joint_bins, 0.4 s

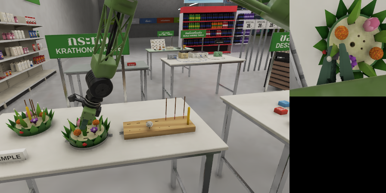R joints -16 56 100 -53 -5 20, 962 275 94, 43 19 -88, 71 -67 20, 9. Torso joints 816. Base. Camera 327 597 490, 60 -71 -36, -77 -63 -3

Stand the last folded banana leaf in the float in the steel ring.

128 129 128 151 127 103 21 128 128 128 128
